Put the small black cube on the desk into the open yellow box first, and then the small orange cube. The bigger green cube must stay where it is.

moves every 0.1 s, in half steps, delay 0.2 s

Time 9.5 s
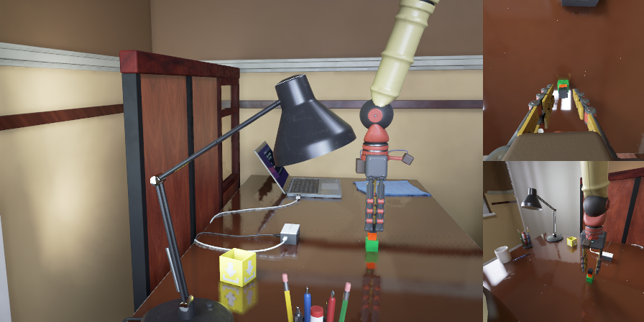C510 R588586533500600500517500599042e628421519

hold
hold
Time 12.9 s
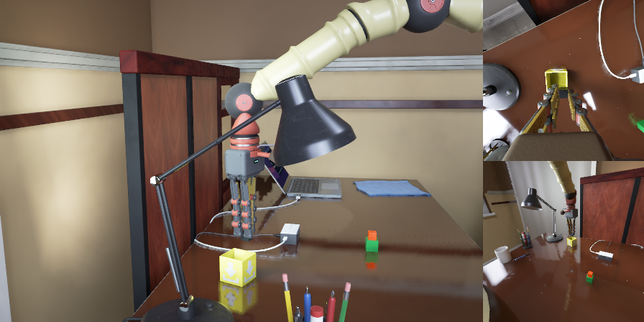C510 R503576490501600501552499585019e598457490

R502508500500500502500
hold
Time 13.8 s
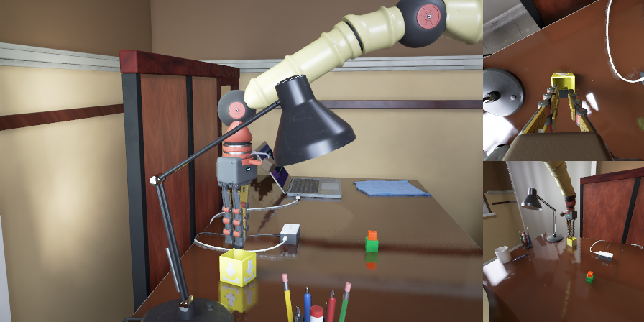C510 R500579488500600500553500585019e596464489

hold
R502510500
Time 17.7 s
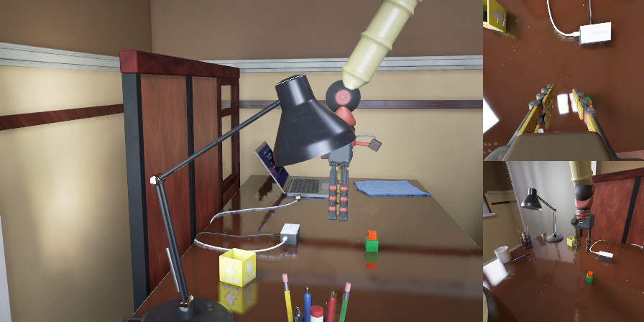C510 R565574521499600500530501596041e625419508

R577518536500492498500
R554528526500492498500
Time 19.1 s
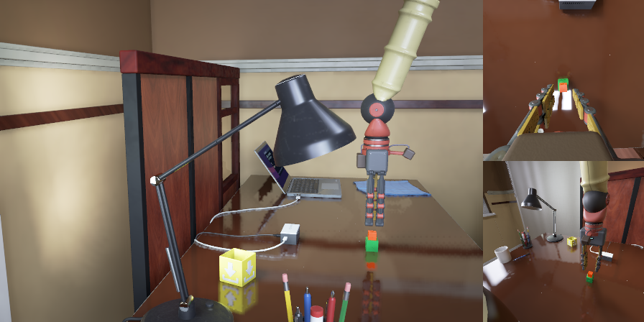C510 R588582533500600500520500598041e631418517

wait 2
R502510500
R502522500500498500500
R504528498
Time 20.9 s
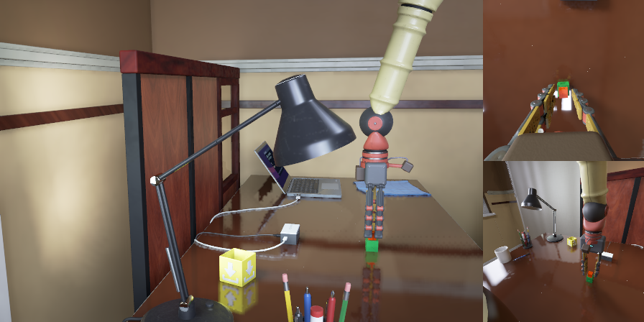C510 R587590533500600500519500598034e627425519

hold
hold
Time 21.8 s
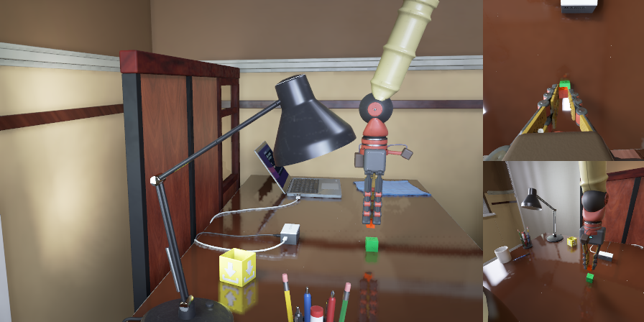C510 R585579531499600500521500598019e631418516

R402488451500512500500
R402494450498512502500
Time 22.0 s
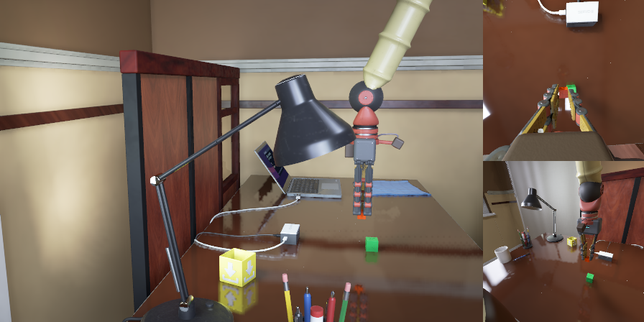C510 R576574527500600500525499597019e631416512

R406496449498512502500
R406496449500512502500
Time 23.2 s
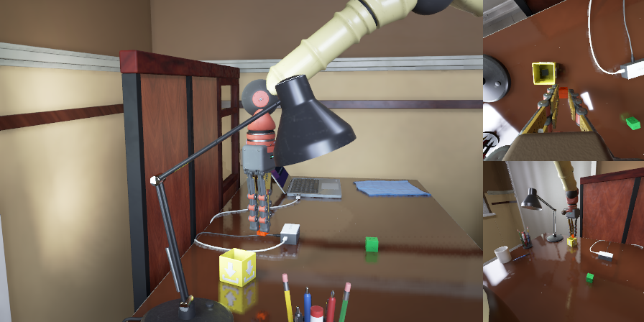C510 R511573494501600501550499587019e603448493

R469516482
R487516493500502502500
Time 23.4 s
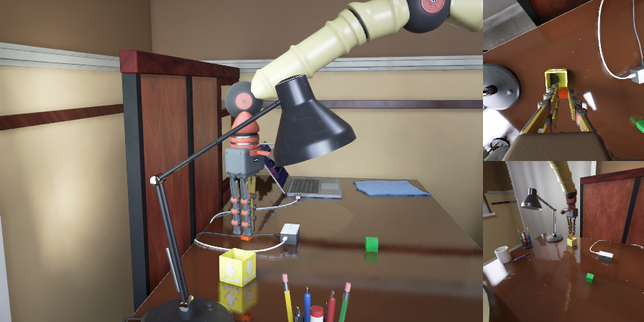C510 R501575489501600500553500585019e598461490

R500510498
hold
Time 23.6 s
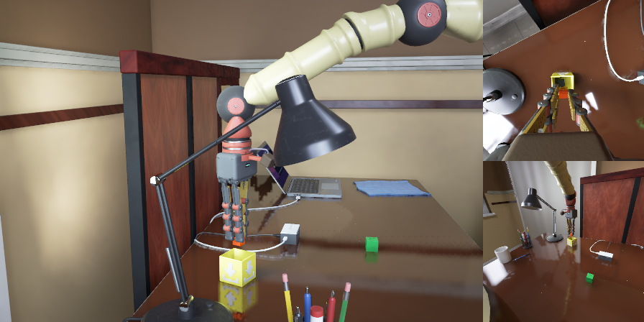C510 R500577488500600500553500584019e597464489

hold
hold
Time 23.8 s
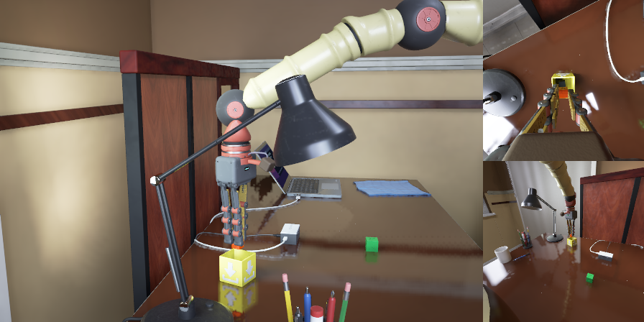C510 R499579488500600500554500584019e596466489

hold
R504494502
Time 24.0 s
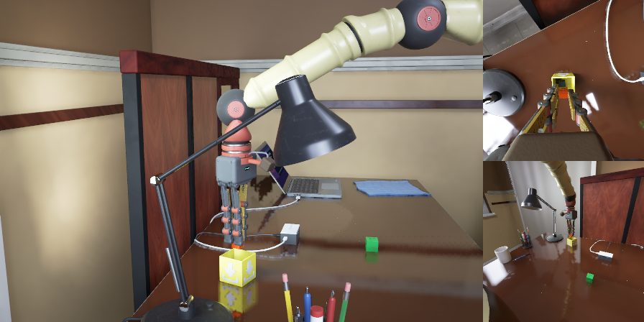C510 R499578488500600500554500584019e597465489

R506494502
hold
hold
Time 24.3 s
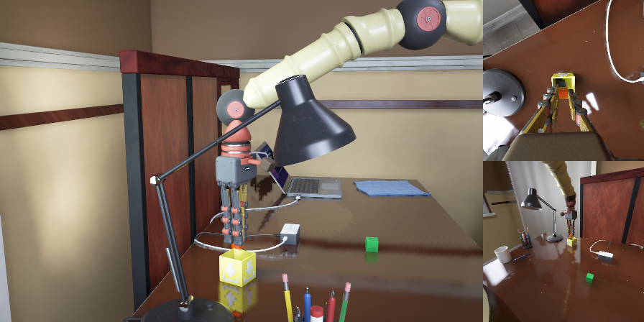C510 R499578488500600500554500584019e597465489

hold
R504512500
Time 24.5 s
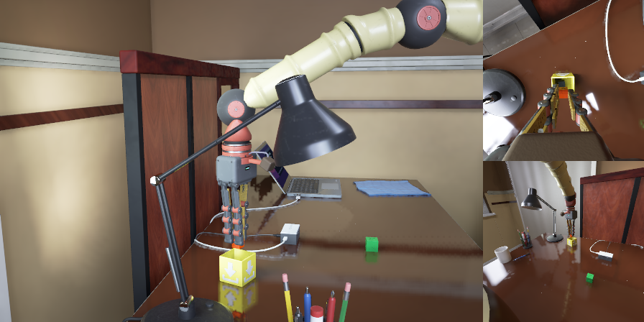C510 R500578488500600500554500584019e597465489

R504526500
R504534500
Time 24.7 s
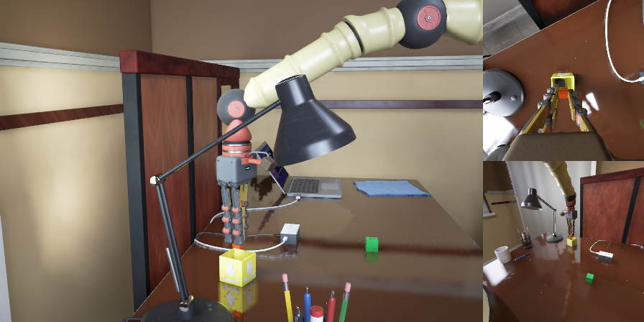C510 R500578488500600500554500584019e597465489

R502528500
R504520500
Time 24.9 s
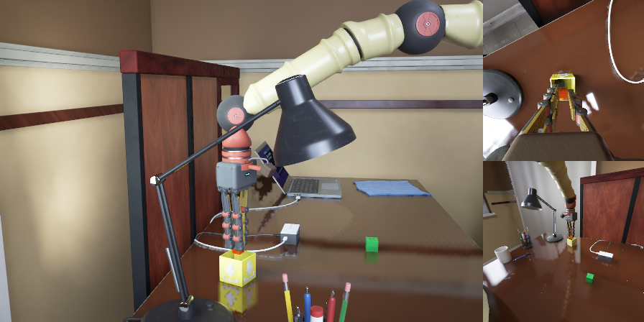C510 R500583488500600500554500584019e596468489

R504510500
R504502500
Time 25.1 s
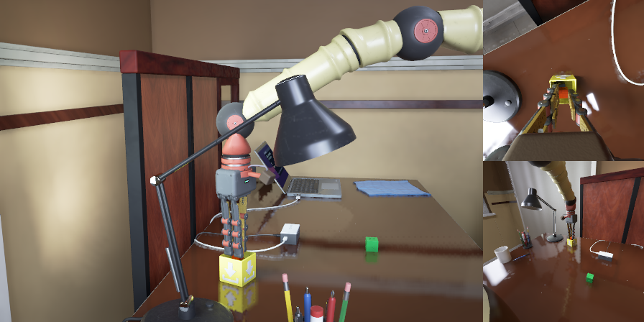C510 R499586488500600500554500584019e596471489

hold
hold
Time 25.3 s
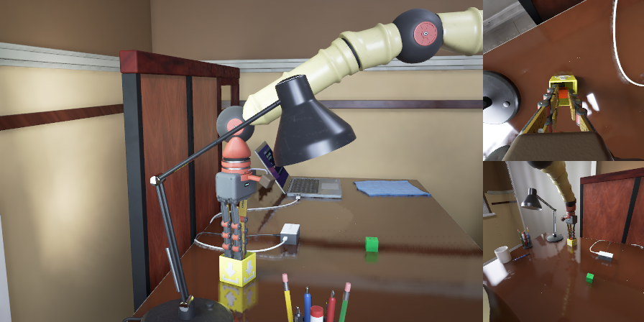C510 R499587488500600500554500584019e595472489

hold
R506496500500500500514
R504494500500500500505
R504494500
hold
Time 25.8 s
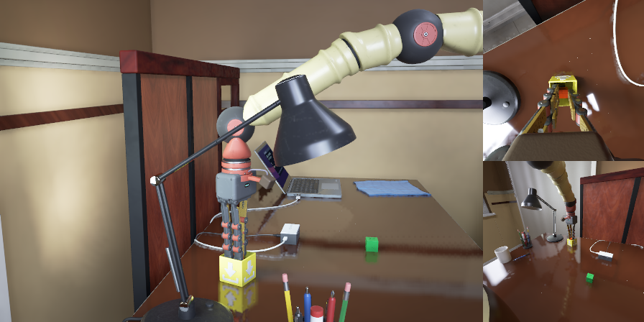C510 R499588488500600500554500584019e595473489

hold
hold
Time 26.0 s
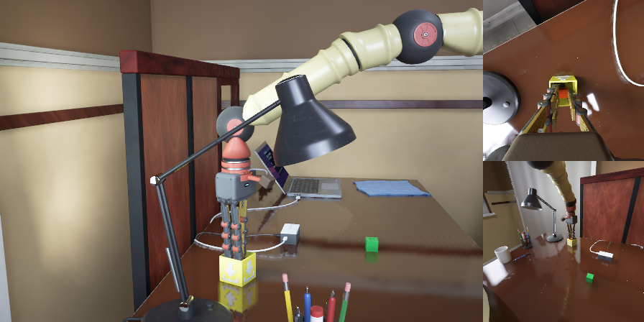C510 R499587488500600500554500584020e595473489

hold
hold
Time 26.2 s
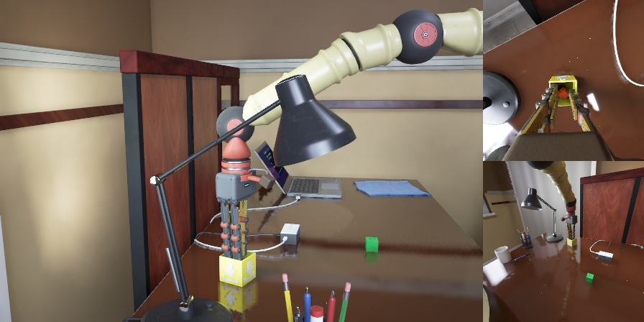C510 R499587488500600500554500584024e595473489

R506476500
R504454500500500500540
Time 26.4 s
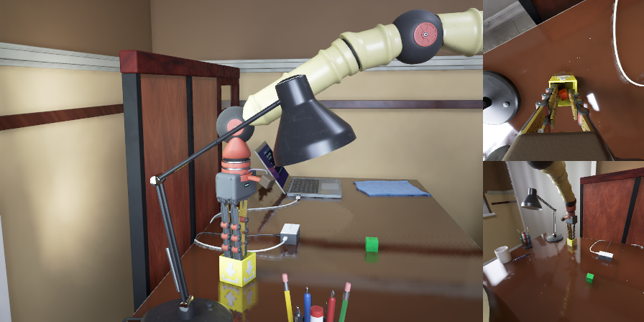C510 R499587488500600500554500584024e595473489

R502422500500500502540
R506404500500500500540
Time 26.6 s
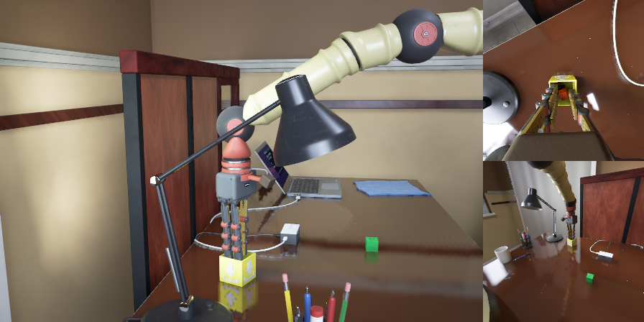C510 R500586488500600500554500584024e596472489

R504396500500500500540
R504406500500500500540
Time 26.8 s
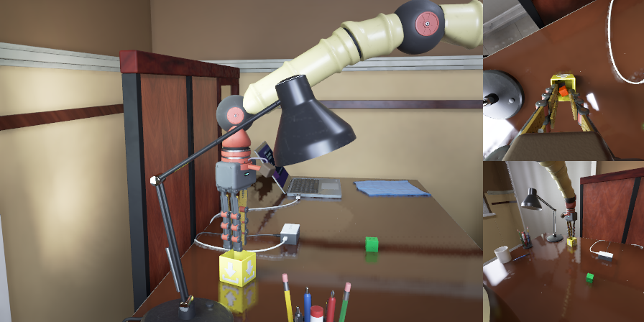C510 R499579488500600500554500584024e597466489

R504428500500500498540
R502452500500500498540
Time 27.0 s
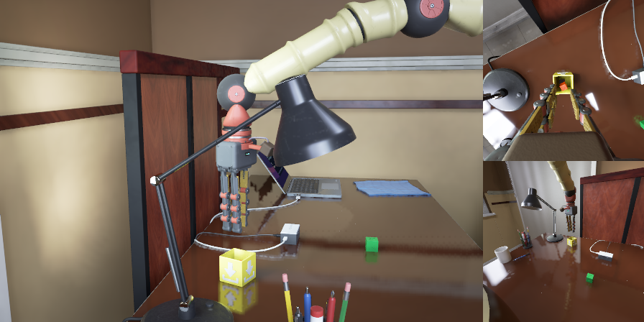C510 R499568488499600500554500584034e598458489

R504478500500500498539
R504490500500500500500
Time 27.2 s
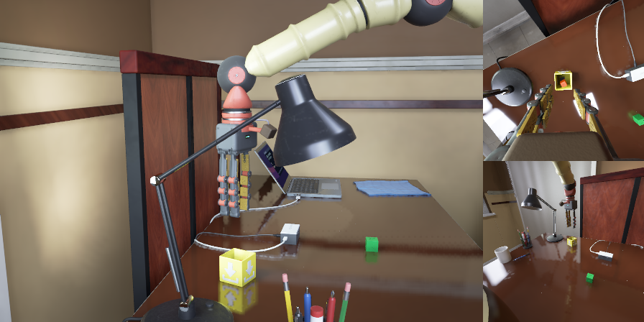C510 R500560488499600500554500584051e599453489

hold
hold
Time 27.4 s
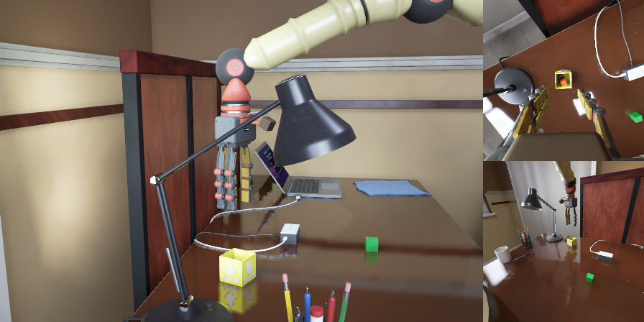C510 R499557488500600500554500584069e600452489

hold
hold
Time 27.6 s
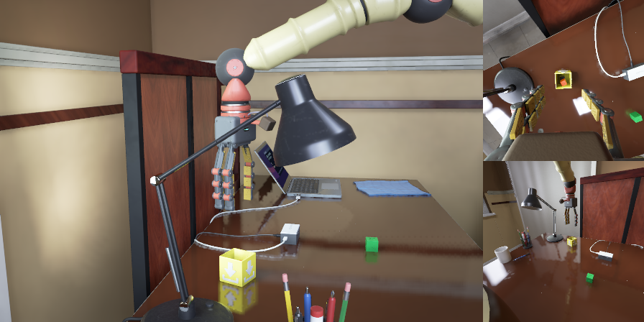C510 R499557488500600500554500584086e600452489

hold
hold
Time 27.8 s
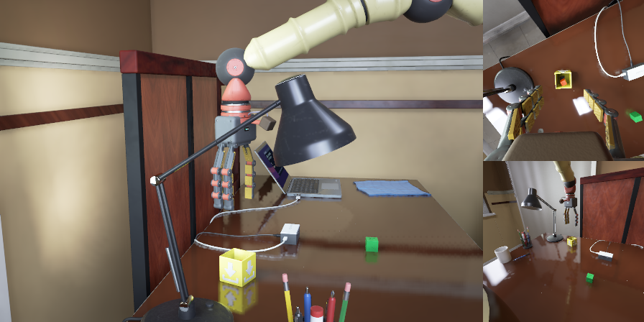C510 R499557488500600500554500584090e600452489

hold
hold
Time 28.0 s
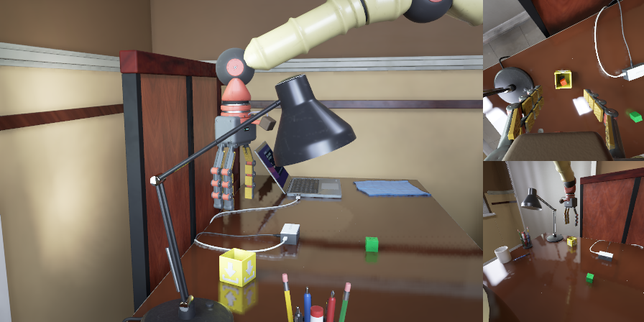C510 R499557488500600500554500584090e600452489

hold
hold
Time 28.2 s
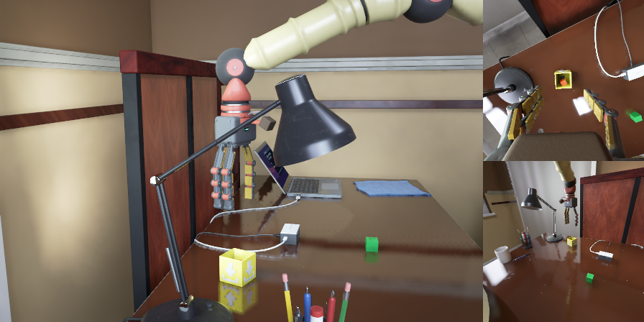C510 R499557488500600500554500584090e600452489

hold
hold
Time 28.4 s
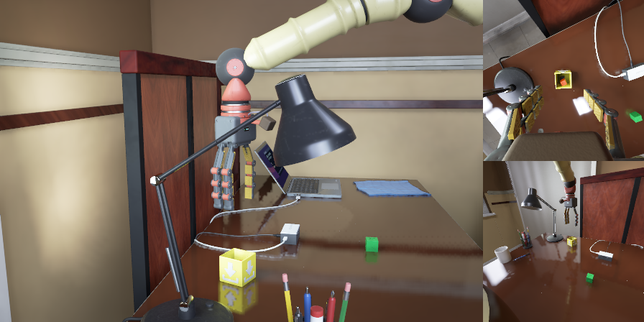C510 R499557488500600500554500584090e600452489

done
